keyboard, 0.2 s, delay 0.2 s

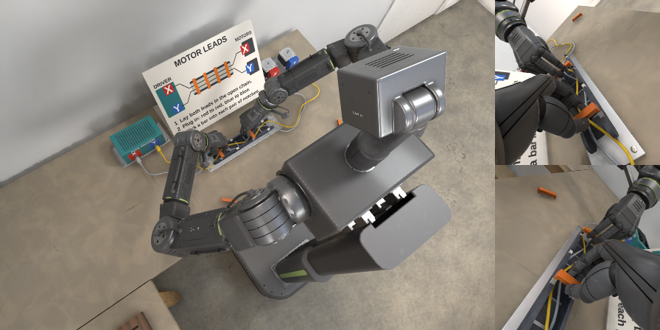R 79 1079 531, 0 100 0, -82 0 -58, 7, tips 12 28 105, 20 48 106, 5 48 105, -8 36 47, -18 35 43. L -33 1080 453, 0 100 0, -82 0 -58, 8, tips 13 -29 104, 20 -50 105, 5 -50 105, -8 -35 47, -18 -35 42. Base. Camera 1133, 6 94 35, 100 -6 0

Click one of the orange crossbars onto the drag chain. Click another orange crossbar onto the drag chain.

R> d1 f6 x7 L> a1 f6 s1 l1 x8
